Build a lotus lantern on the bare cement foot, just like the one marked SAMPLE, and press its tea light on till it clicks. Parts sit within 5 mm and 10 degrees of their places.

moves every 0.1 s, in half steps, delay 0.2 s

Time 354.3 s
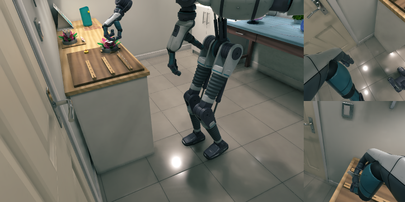C534 R430598565512593466410495456000t525548632i528567635m509555581e459490694 L527586452549584523576446535119t522514652i530370654m506370654e627531411

B519484500
B513489500
B507494500
hold
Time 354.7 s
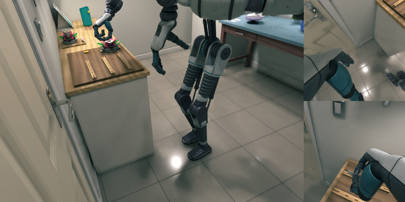C534 R418598569512593466410495456000t525548632i528567635m509555581e449490697 L514586456549584522576446535119t522514652i530370654m506370654e616531414

hold
hold
hold
hold
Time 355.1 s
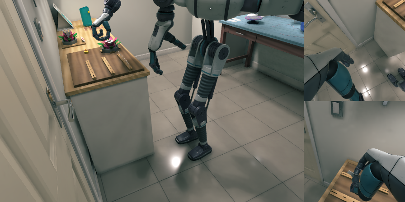C534 R417598569511593466410495456000t525548632i528567635m509555581e448490697 L514586456549584522577446535119t522514652i530370654m506370654e616530414

hold
hold
hold
hold
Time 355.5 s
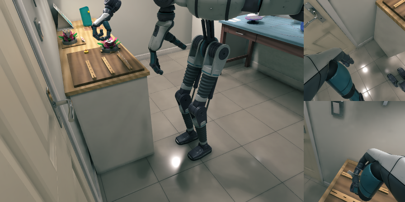C534 R417598569511593466410495456000t525548632i528567635m509555581e448490697 L513586456549584522577446535119t522514652i530370654m506370654e615530414

Lm500501500
Li498500500m500518500
Li495500500m501557481
Li493500499m502566457
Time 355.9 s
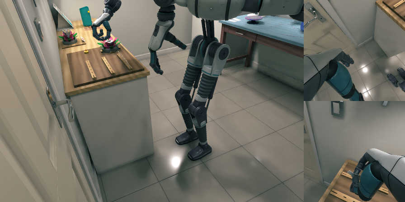C534 R417598569511593466410495456000t525548632i528567635m509555581e448490697 L514586456549584522577446535119t522514652i530370654m506371654e615530414

Li494500499m502549444
Lm502520459
hold
hold
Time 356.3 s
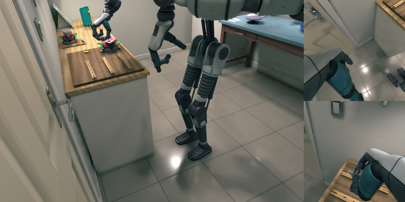C534 R417598569511593466410495456000t525548632i528567635m509555581e448490697 L513586456549584522577446535087t522514652i522371653m508443604e615530414

hold
hold
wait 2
L490498511503498504500t500499500i500509502
L478496523507496508500t500496501i500512502
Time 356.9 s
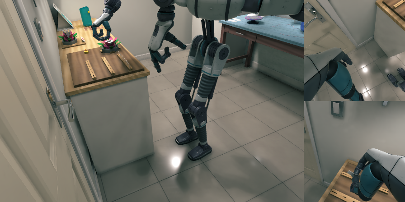C534 R417598569511593466410495456000t525548632i528567635m509555581e448490697 L514586456549584522577446535085t522514652i522371653m508446593e615530414

L458492540514494516500t500493501i500513501
L443490552521492521500t500490501i500511500
L433490563523490525500t500489500i500510500
L430490566525488526500t500489500i500510500
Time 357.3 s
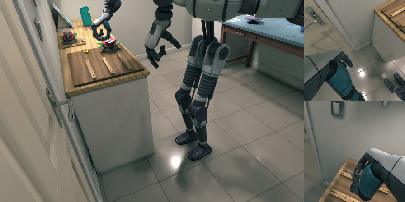C534 R417598569511593466410495456000t525548632i528567635m509555581e448490697 L505585464539586532580451534070t522506653i522386654m508446593e613535414

L428490569525488526500t500490500i500511500
L430490570526488528500t500490500i500511500
L430490570526488528500t500489500i500511500
L430490570526488528500t499489500i500510500
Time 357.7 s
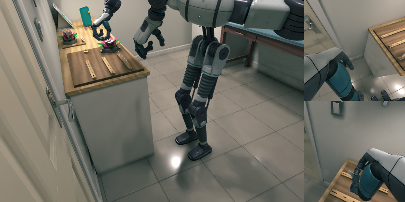C534 R417598569511593466410495456000t525548632i528567635m509555581e448490697 L490583479521585549586460532049t522493653i522400654m508446593e607545416

L428492569526488528500t500489500i501510500
L428492569526488528500t500489500i501511500
L430492570526488528500t500490500i501510500
L429492572526488528500t500490500i500504500
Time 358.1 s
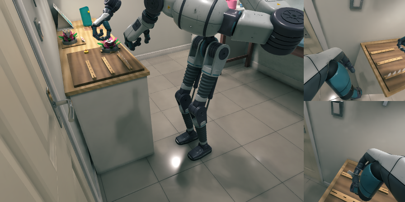C534 R417598569511593466410495456000t525548632i528567635m509555581e448490697 L474581494501576564590471533029t522479653i523413654m508446593e600559420

L429494572526488528500t500490500i500503500
L427494571526488528500t500499500i500502500
L427494571526488528500t501492498i502512498m500500497
L429494572524488528500t500499500i500501500m500499500
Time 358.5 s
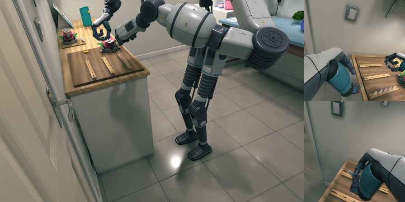C534 R417598569511593466410495456000t525548632i528567635m509555581e448490697 L459578509482562576592483535016t521468653i523419655m508446593e592577429

L428496574525486526500t500496500
L428496574525486526500i500499500m500500501
L435500568523488525500t501489497i502511497m500500497
L445502562519492520500t500499500i500498500m500501500
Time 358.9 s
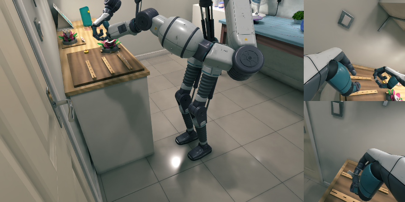C534 R417598569511593466410495456000t525548632i528567635m509555581e448490697 L443576524466543584591492541011t522465653i523421654m508445593e583597446

L458510553512494512500m500500501
L472516544505496507500i498492502
L479520539
L482520536
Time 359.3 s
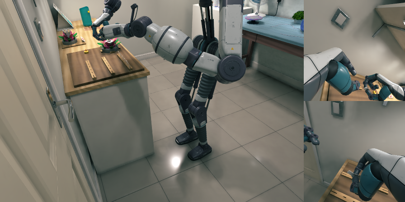C534 R417598569511593466410495456000t525548632i528567635m509555581e448490697 L433577535460532586590498543010t522463653i523420654m509446593e577609462

L483520534
L483522534e487518531
L484522537e487516531
L483520534e486516533
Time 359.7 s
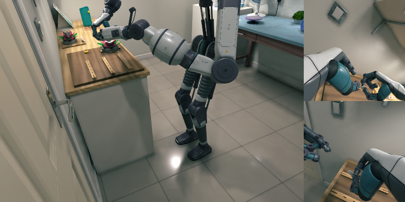C534 R417598569511593466410495456000t525548632i528567635m509555581e448490697 L430582543459531586590498544011t522464653i523419655m509445593e573613469

L483520534e485516535
L483520534e485516535
L483518534e486516533
L485516531e488514530
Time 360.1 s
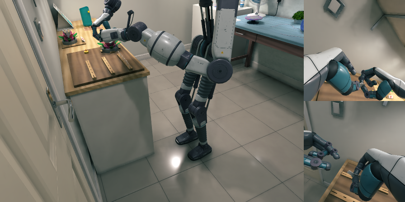C534 R417598569511593466410495456000t525548632i528567635m509555581e448490697 L426586550459531586590498544011t522464653i523419655m509445593e570616476

L489512523e493510523
L493508514e497506516
L496504507e498504508
Rt501502500 Le501502503
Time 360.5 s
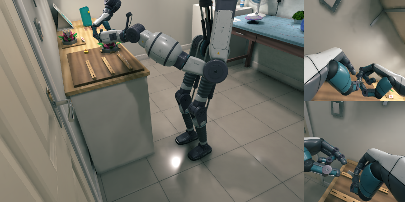C534 R417598569511593466410495456000t525548632i528567635m509555581e448490697 L424588555459531586590498544011t522464653i523419655m509445593e568618481

hold
hold
hold
L497504505
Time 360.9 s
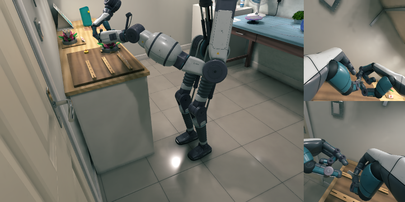C534 R417598569511593466410495456000t525548633i528567635m509555581e448490697 L423589555459531586590498544011t522464653i523419655m509445593e568618481

L496504509
L493506514
L491506518
L493508519
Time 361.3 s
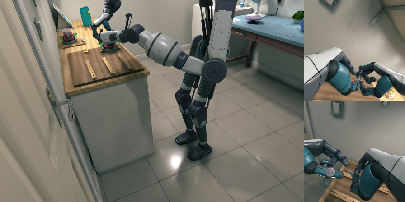C534 R417598569511593466410495456000t525548633i528567635m509555581e448490697 L423590557459531586590498544011t522464653i523419655m509445593e567619483

L494508517
L493506514
L493502510
L497502505
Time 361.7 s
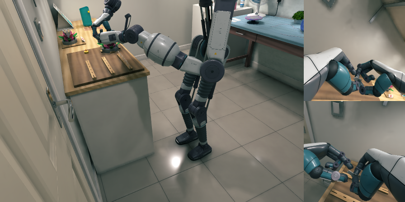C534 R417598569511593466410495456000t525548633i528567635m509555581e448490697 L421591561459531586590498544011t522464653i523419655m509445593e566620486

hold
hold
hold
Lt500497500i501503500
Lt500495500i501505500
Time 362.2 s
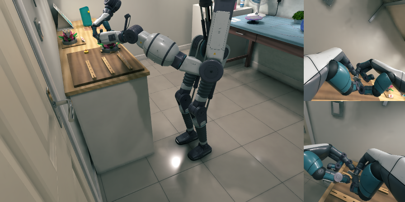C534 R417598569511593466410495456000t525548633i528567635m509555581e448490697 L421591561459531586590498544011t522464653i523419655m509445593e565620487

hold
Lt499496500i500505500
Lt499497500i500505500
Lt500497500i500505500
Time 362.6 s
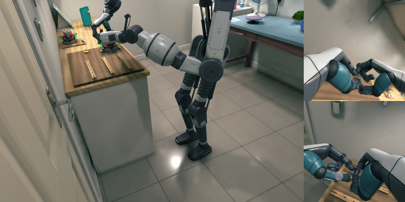C534 R417598569511593466410495456000t525548633i528567635m509555581e448490697 L421591561459531586590498544004t522459653i524425655m509445593e565620487

Lt500496500i500505500
Lt500496500i500505500
Lt500496500i501505500
Lt500496500i501505500
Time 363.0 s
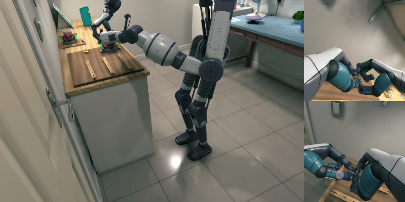C534 R417598569511593466410495456000t525548633i528567635m509555581e448490697 L421591561459531586590498544000t521455653i524430655m509445593e565620487

Lt500496500i500500499
Lt500499500i500503499
L500500500t501496499i501507498m500500498
Lt501494498i502511497m500501496
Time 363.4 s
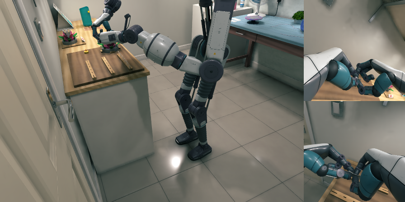C534 R417598569511593466410495456000t525548633i528567635m509555581e448490697 L421591561459531586590498544000t521452653i524432655m509445593e565620487

Lt501492497i502511496
Rt500501500 Lt501491497i502511497m500500496
Rt500501500i500500501 Lm500500496
Rt500499500i500501500 Lm500500496
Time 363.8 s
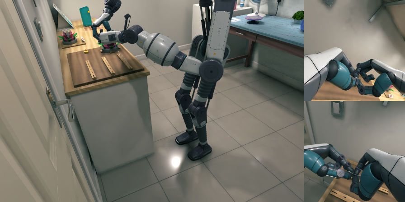C534 R417598569511593466410495456000t525548633i528567635m509555581e448490697 L421591561459531586590498544000t522452653i525434655m509446589e565620487

Lm500500496
Rt500499499i500501499
Rt501499500i500502500 Li501509497m500500496
Rt500495500i499506500m500500501
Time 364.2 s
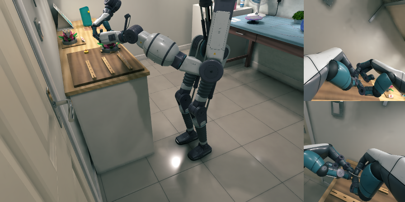C534 R417598569511593466410495456000t524546633i528568635m509555581e448490697 L421591561459531586590498544000t521452653i526435655m509446583e565620487

Rt500490501i499509500m500499506 Lm500499497
Rt500490501i499507500m500500507
Rt499496500m500500507
Rt500501499m500500506 Lt502489497i501507498m500499499
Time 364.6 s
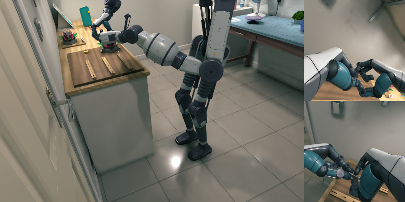C534 R417598569511593466410495456008t525537634i527576635m509554586e448490697 L421591561459531586590498544000t521453653i525436655m509445580e565620487

hold
Rt500502500
hold
hold
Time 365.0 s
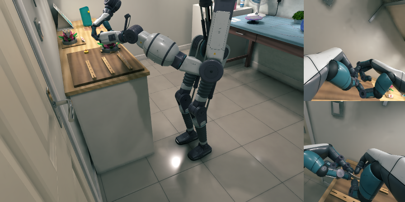C534 R417598569511593466410495456007t524538633i527577635m509554592e448490697 L421591561459531586590498544000t521453653i525436655m509444579e565620487

R499494502
R497484505e511504514
R497472512e522506528
R495464520e530506539
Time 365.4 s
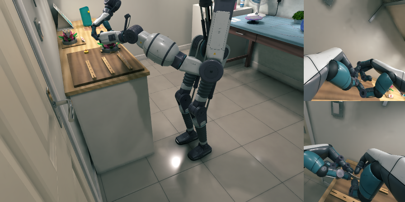C534 R416596569511593466410495456006t524539633i527577635m509554592e449490698 L421591561459531586590498544000t521453653i525436655m509444579e565620487

R487454531e543512552
R482456547e554524562
R473454560e569540576
R470458570e575558575
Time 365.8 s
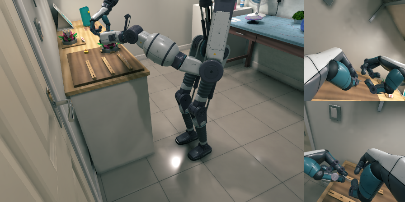C534 R414588575511593466410495456006t524539633i527577635m509554592e458493709 L421591561459531586590498544000t521453653i525436655m509444579e565620487

R461450575501500498500e574558567
R459452575e566554552
R456448572503502499500e556542541
R453444573504502497500e548528530
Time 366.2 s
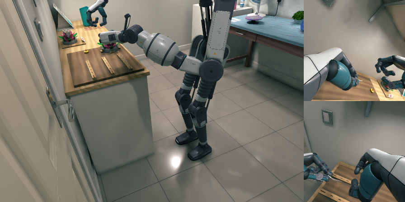C534 R407578590512593466410496456006t524539633i527577635m509554592e472504722 L421592561459531586590498544000t521453653i525436655m509444579e565620487

R452442570504502497500
R452444570502502496500
R453446568504502497500
R458452564504502497500
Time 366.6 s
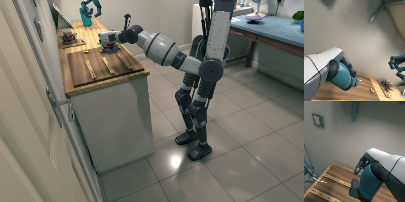C534 R397566605513594467409498458006t524539633i527577635m509554592e481509728 L421591561459531586590498544000t521453653i525436655m509444579e565620487

R467462549
R478474531
R491488513 Lt503489496
R496496505
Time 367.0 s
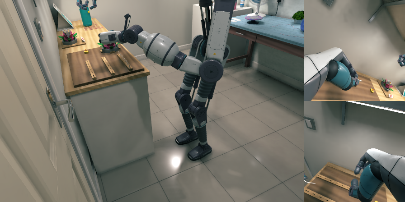C534 R390558616514594468409499458006t524539633i527577635m509554592e484509730 L421591561459531586590498544000t521453653i525436655m509444579e565620487

hold
R500500500
Ri500501501
Rt500496505i499506507m499500505
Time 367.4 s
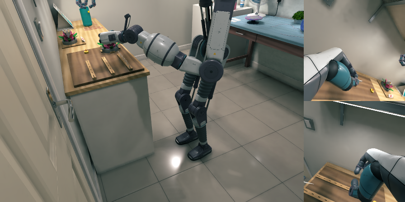C534 R390557617514594469409499458007t524539633i527577635m509554592e484509730 L421591561459531586590498544000t521453653i525435655m509444579e565620487

Rt500482516i500522518m499504525
Rt500468519i503539518m498529550
Rt500457512i506542509m500558552
Rt500468504i506524501m501569533
Rt498481499i505508499m503540512
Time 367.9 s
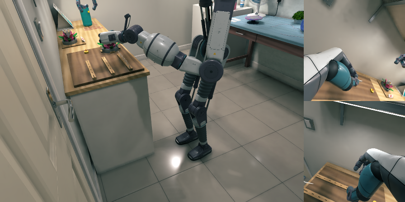C534 R390557617514594469409499458074t524506653i529618656m506582644e484509730 L421591561459531586590498544000t521453653i525435655m509444579e565620487

Rt497492499i503504499m502522501
hold
Rm500506499
R502502501t500502501i500496501m500499500
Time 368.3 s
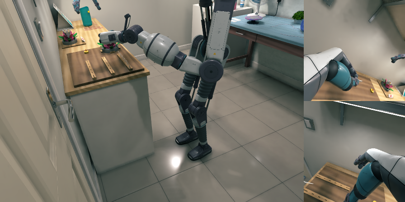C534 R390557617514594469409499458119t522487652i534630654m509628655e484509730 L421591561459531586590498544000t521453653i525435655m509444579e565620487

R508508506503500499500t500505501i500493501m500495499
R518516513504500500500t500509501i500490500m500491499
R532528527505500503500t500511501i500490500m500490500
R544538537507500504500t500511501i500490500m500490501
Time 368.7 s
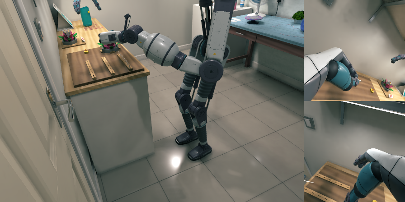C534 R391559618514594470409500458112t522491653i534622655m509624654e485510730 L421591561459531586590498544000t521453653i525435655m509444579e565620487

R553546542509500504500t500507500i500490500m500489500
R557548543509500504500i500490500m500489500e565534523
R557550543509500504500t499501498i500490500m500489500e565538525
R554550544510500503500t499505499i500490500m500489500e567538522
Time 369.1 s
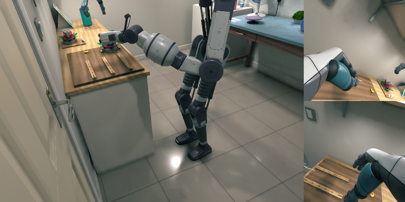C534 R402568626511596476409500458087t522502654i534608655m509610654e497516736 L421591561459531586590498544000t522453653i525435655m509444579e565620487

R553546542510500503500t500509500i500489500m500489500
R550548540510500503500t500510500i500489500m500489500
R539536530507500504500t500511500i500489500m500490500
R526522519t500511500i500489500m500490500
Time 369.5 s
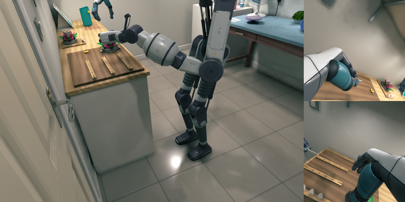C534 R412578635508598482409500459065t521510653i534595655m509596655e511523740 L421591561459531586590498544000t522453653i525435655m509444579e565620487

R511510510503500499500t500511500i500489500m500489500
Rt500511500i500489500m500489500
Rt500511500i500494500m500494500
Rt500511500i500495500m500495500
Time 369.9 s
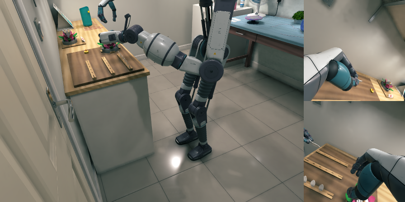C534 R416581638507598484409500459037t521524653i534580655m509582655e516524741 L421591561459531586590498544000t522453653i525435655m509444579e565620487

Rt500511500m500496500
Rt500501500m500498500
Rt500503499i500497499m500496499
Rt500501500i500500499m500499500
